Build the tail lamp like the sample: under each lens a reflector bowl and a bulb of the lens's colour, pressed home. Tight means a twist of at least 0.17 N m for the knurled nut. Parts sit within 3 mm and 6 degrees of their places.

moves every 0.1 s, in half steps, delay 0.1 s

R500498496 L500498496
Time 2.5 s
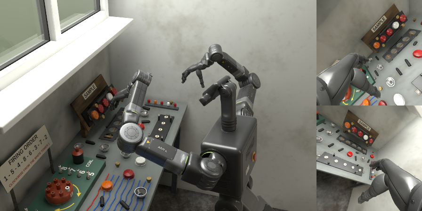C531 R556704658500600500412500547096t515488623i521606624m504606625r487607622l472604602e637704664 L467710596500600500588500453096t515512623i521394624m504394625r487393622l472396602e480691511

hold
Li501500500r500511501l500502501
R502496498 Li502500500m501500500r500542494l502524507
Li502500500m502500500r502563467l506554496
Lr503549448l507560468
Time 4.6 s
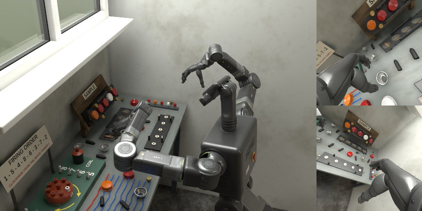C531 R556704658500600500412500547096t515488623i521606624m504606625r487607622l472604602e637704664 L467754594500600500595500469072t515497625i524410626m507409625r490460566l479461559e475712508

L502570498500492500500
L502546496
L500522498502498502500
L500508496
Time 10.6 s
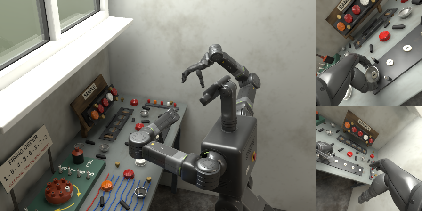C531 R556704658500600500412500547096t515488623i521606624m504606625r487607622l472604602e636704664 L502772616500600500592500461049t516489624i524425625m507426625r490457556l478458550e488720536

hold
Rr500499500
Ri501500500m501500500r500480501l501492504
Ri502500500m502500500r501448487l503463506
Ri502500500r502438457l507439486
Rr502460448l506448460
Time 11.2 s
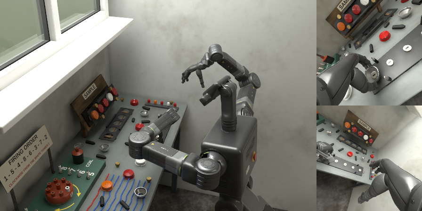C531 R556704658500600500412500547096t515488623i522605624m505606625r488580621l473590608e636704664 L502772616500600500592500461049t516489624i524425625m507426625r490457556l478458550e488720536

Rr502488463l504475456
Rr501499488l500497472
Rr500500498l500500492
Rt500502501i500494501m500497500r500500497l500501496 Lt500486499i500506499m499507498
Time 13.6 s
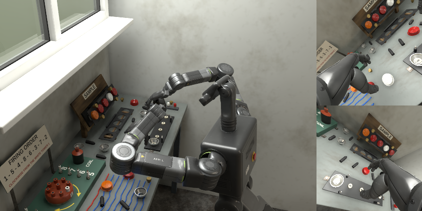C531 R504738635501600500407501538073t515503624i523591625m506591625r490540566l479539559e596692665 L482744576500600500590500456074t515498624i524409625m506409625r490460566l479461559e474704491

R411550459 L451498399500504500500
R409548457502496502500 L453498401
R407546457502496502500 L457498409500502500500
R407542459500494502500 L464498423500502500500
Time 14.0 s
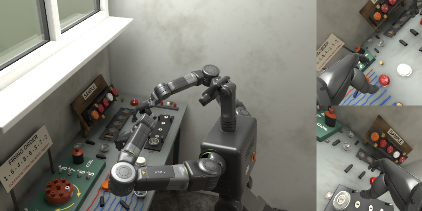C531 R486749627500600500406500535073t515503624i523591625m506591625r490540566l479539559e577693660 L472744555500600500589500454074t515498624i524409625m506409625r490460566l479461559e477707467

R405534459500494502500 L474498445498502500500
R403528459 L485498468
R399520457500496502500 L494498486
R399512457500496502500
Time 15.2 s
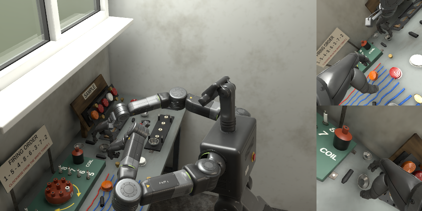C531 R436767605500600500403500526073t515503624i523591625m506591625r490540566l479539559e535710625 L466744542500600500588500453074t515498624i524409625m506409625r490460566l479461559e482710453

hold
hold
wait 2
R506496502 L504498504
hold
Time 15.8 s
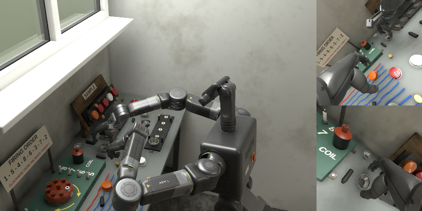C531 R436767605500600500403500526073t515503624i523591625m506591625r490540566l479539559e535710625 L466744542500600500588500453074t515498624i524409625m506409625r490460566l479461559e482710453

hold
hold
R504508500t500504500i500498500m500497500
R504520502t500506500i500495500m500495500
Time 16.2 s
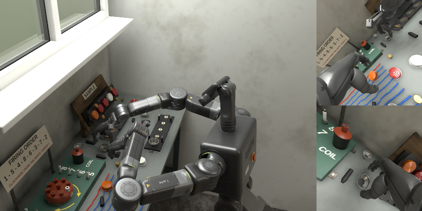C531 R436767605500600500404500526073t515503624i523591625m506591625r490540566l479539559e535710625 L466744543500600500588500453074t515498624i524409625m506409625r490460566l479461559e482710453

R504530502t500506500m500495500
R504530502t500505500i500495500m500495500
R504524500t500505500i500495500m500495500
R502514500t500505500i500495500m500495500
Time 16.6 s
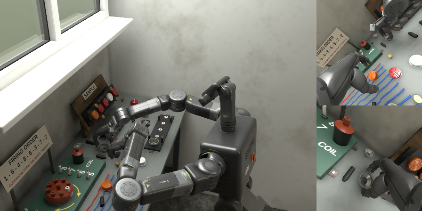C531 R437773605500600500404500526060t515510624i523585625m506585625r490540566l479539559e535713626 L466744543500600500588499453074t515498624i524409625m506409625r490460566l479461559e482710453

Rt500504500i500495500m500495500
Rt500504500i500495500m500495500
Rt500499500i500495500m500501500
Ri500499500
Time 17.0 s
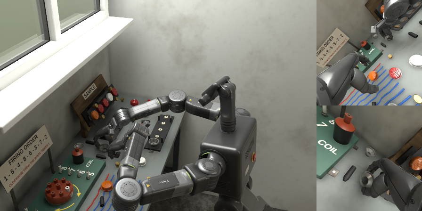C531 R436775605500600500403500526052t515513624i523579626m506580625r490540566l479539559e535714625 L466744543500600500588500453074t515498624i524409625m506409625r490460566l479461559e482710453

Rt500507500i500498500m500497500r500501499
Rt501515498i500495499m500493499r500500497l500500498
Rt501519498i499492499m500491499
Rr500500497l501500497
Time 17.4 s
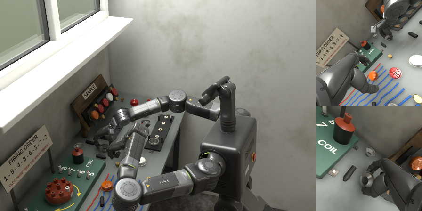C531 R436775605500600500403500526049t515515624i524579625m506580625r490540564l479539558e535714625 L466744543500600500588500453074t515498624i524409625m506409625r490460566l479461559e482710453

Rt501518497i499490499m500490498r500500497
Rr500500497l501501498
Rr500500497l500500498
R504490502
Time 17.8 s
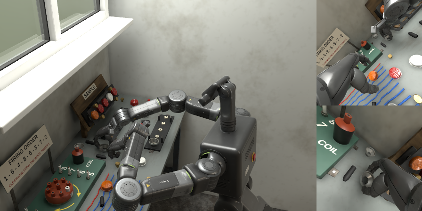C531 R436775605500600500403500526049t516515624i524578625m506579625r491540561l479540555e535714625 L466744543500600500588500453074t515498624i524409625m506409625r490460566l479461559e482710453

R504478502r500500497l500500498
R516462510
R535448523r500501498l500501498
R559448544
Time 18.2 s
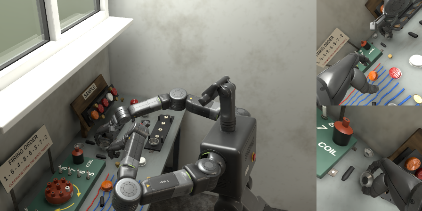C531 R438770606500600500404500526049t516515624i524578625m506579625r491540558l479540553e535712627 L466744543500600500588499453074t515498624i524409625m506409625r490460566l479461559e482710453

R580460560e562458580
R592478571r499501499l500501499
R598490575
R596496573
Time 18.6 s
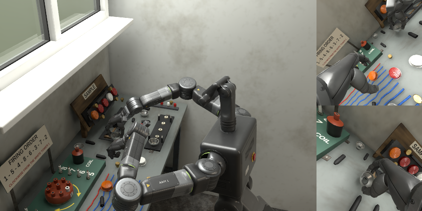C531 R454763619499600500404499526049t516515624i524578625m506579625r490541557l478541552e548703642 L466744543500600500588500453074t515498624i524409625m506409625r490460566l479461559e482710453

R596500573500498498500r500502499l500501499
R596498573
R598498575
R596498573
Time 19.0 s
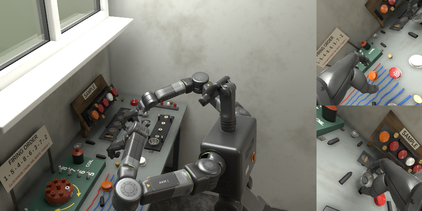C531 R473763634499600500403499526049t516515624i524578625m506579625r490543556l478542551e567702657 L466744543500600500588499453074t515498624i524409625m506409625r490460566l479461559e482710453

R596498573
R596498573e607504533
R596498573
R596498571
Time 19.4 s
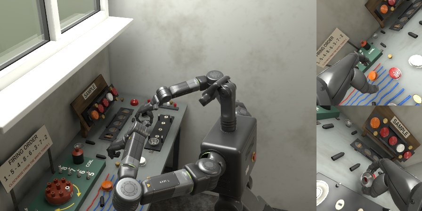C531 R492763649500600500403499526049t516515624i524578625m506579625r490543556l478542551e588704666 L466744543500600500588500453074t515498624i524409625m506409625r490460566l479461559e482710453

R596500571
R592500569
R584498565
R563502548
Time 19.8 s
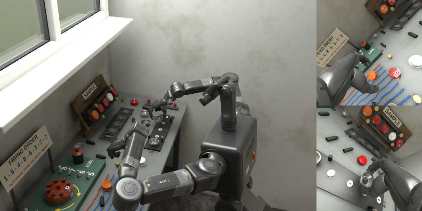C531 R511763664500600500403500526049t516515624i524578625m506579625r490543556l478542551e610708669 L466744543500600500588500453074t515498624i524409625m506409625r490460566l479461559e482710453

R535510525
R512514506
hold
hold
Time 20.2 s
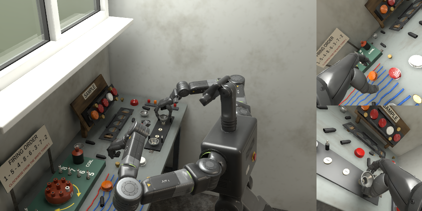C531 R517766669500600500403500525049t516515624i524578625m506579625r490543556l478542551e619710669 L466744543500600500588499453074t515498624i524409625m506409625r490460566l479461559e482710453

hold
hold
hold
R500498498
R498498496
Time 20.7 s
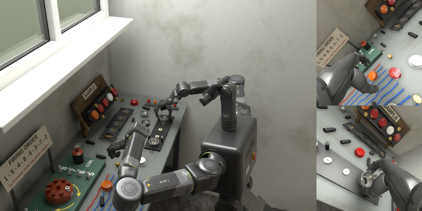C531 R517766669500600500403500525049t516515624i524578625m506579625r490543556l478542551e619710669 L466744543500600500588500453074t515498624i524409625m506409625r490460566l479461559e482710453

hold
R500498496
hold
hold
hold
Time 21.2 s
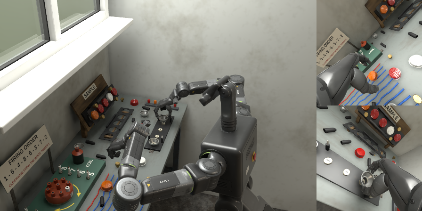C531 R517766668500600500403500525049t516515624i524578625m506579625r490543556l478542551e619710669 L466744543500600500588500453074t515498624i524409625m506409625r490460566l479461559e482710453

R502506500
R502514500
R504522500
R502522498
R502520498
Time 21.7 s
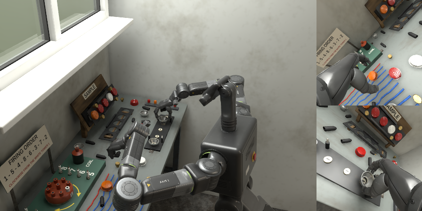C531 R517769669500600500403500526049t516515624i524578625m506579625r490543556l478542551e619711669 L466744543500600500588500453074t515498624i524409625m506409625r490460566l479461559e482710453

R500514498
R502508498
hold
hold
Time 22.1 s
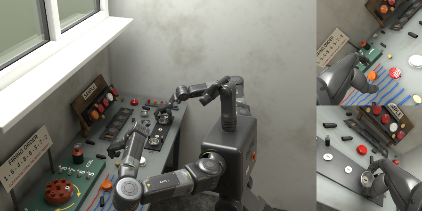C531 R517772668500600500403500525049t516515624i524578625m506579625r490543556l478542551e619712669 L466744543500600500588500453074t515498624i524409625m506409625r490460566l479461559e482710453

R502500498t500509499i499496499m500495499
R502498498t500500501i500500501m500499500
Rt500499500i500501500m500501500
R502496498t500499500i500501500m500502500e498492500
R502488498t500499500i500502500m500502500
R498474500t500498500i500503500m500503500
R492456506500504500500t500493500i500509500m500508500r500499504l500498503
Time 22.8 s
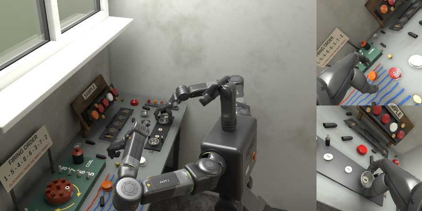C531 R517771668500600500403500526053t515512625i524580626m506581625r490543556l478542551e619711669 L466744543500600500588499453074t515498624i524409625m506409625r490460566l479461559e482710453

R482444515500508500500t500491500i500511500m500509500l500499503
R459446535500514500500m500507500r500498507l501498506
R438458554500516500500l501500503
R426478566500516500500r500501503l500500503
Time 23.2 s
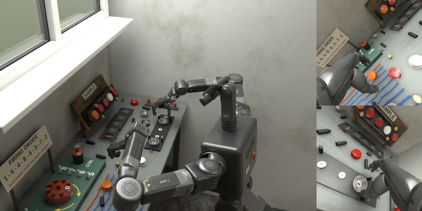C531 R513762672500600500405500531072t515504625i524591626m506590625r490541561l478540554e615708669 L467744543500600500588500453074t515498624i524409625m506409625r490460566l479461559e482710453

R424490568500516500500r500500502l500500502e416486498
R426498568502518500500r500500502e416486492
R428506564502518502500r500499502
R438516554502516502500l500500501
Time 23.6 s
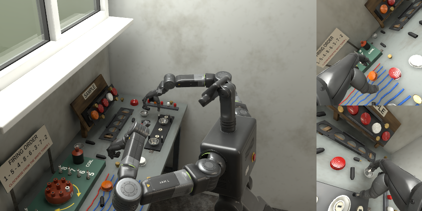C531 R498760686501600499409501542074t515502625i524592626m506591625r490541565l478540558e598705669 L466744543501600499588499453074t515498624i524409625m506409625r490460566l479461559e481710454

R455534543502512500500
R473532525502508500500
R490524510l501499501
R500512500
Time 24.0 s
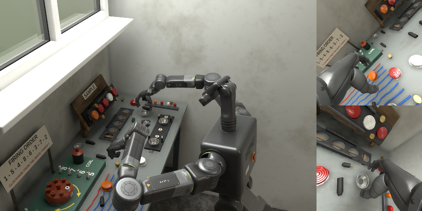C531 R487765695501600500413501549074t515502625i524592626m506591625r490541566l478540559e585708666 L466744543500600500588499453074t515498624i524409625m506409625r490460566l479461559e482710453

hold
hold
hold
R502510500t500501500i500499500m500497500
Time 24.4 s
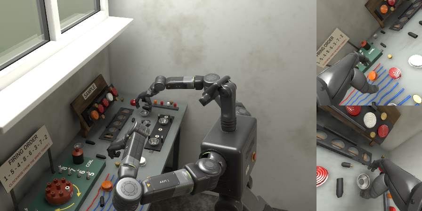C531 R487767695500600500413500550074t515502625i524592626m506591625r490540566l479539560e585708666 L466744543500600500588500453074t515498624i524409625m506409625r490460566l479461559e482710453

R504522500t500504500i500497500m500495500
R504532500m500495500
R502532498t500504500i500497500m500495500
R502524498t500504500i500497500m500495500
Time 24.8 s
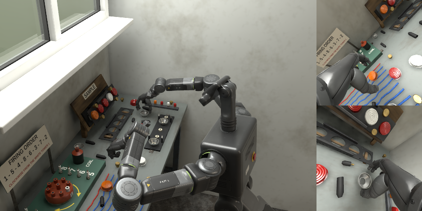C531 R487771695500600500413500550068t515505625i524589626m506587625r490540566l479539560e585710666 L466744543500600500588500453074t515498624i524409625m506409625r490460566l479461559e482710453

R502512498i500497500m500495500
R502504500t500504500i500497500m500495500
Ri500497500m500495500
Rt499504500i500497500m500495500
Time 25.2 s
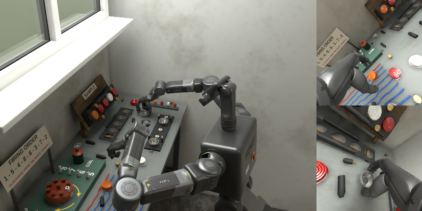C531 R488775695500600500413500550059t516509625i524586626m506581625r490540566l479539560e584712666 L466744543500600500588500453074t515498624i524409625m506409625r490460566l479461559e482710453

Rt499504500i500496500m500495500
Rt500499500i500496500m501500500
Ri500496500
Ri500495500m500501500
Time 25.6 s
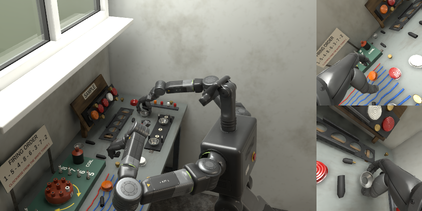C531 R487775696500600500413500550054t515510625i524581626m506578626r490540566l479539560e584712666 L466744543500600500588500453074t515498624i524409625m506409625r490460566l479461559e482710453

Ri500495500
Ri500494500
Rt500503500i500498500m500498500
Rt500511499i500496499m500495499r500500498l500500499
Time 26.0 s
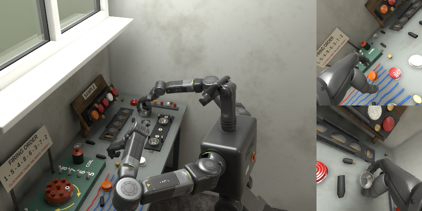C531 R487775695500600500413500550053t515509625i524576626m506578626r490540566l479539560e584712666 L466744543500600500588500453074t515498624i524409625m506409625r490460566l479461559e482710453

R502492498t501518498i499494498m500492498r500500497l500500497
R502482498t501518498i499492498m500492498l501500497
R504464496t501519498i499489498m500490498r500500497
R510446496r500500497l501501498
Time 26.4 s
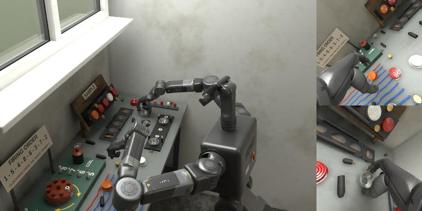C531 R488774695500600500413500550049t515512624i524576625m506576625r490540563l479539557e585711666 L466744543500600500588499453074t515498624i524409625m506409625r490460566l479461559e482710453

R526432491l500500498
R550430485t502519498r500500497l500500498
R575442480l500500498e582474510
R593464477r500501497l500501498e598484509
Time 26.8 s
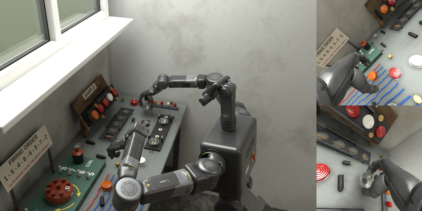C531 R492762694500600500413500550049t515511624i524575625m506576625r490540560l479539555e591707668 L466744543500600500588499453074t515498624i524409625m506409625r490460566l479461559e482710453

R599486473500500500500
R601502473
R589520475r499501498l500501498
R569534480
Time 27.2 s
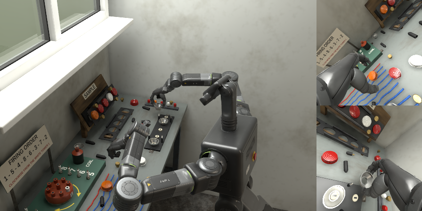C531 R512758689499600501413499550049t515511624i524575625m506575625r491541558l479540553e612706669 L467744543500600500588499453074t515498624i524409625m506409625r490460566l479461559e482709453

R542538487
R518532493
R504520496
hold
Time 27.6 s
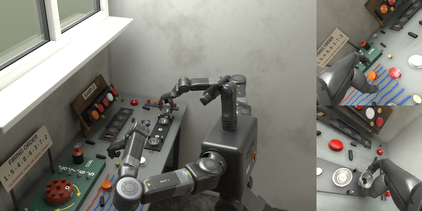C531 R522765687500600500413500550049t515511625i524575625m506575625r490542556l478541551e621710668 L466744543500600500588499453074t515498624i524409625m506409625r490460566l479461559e482709453

hold
hold
R502506498
R502514498
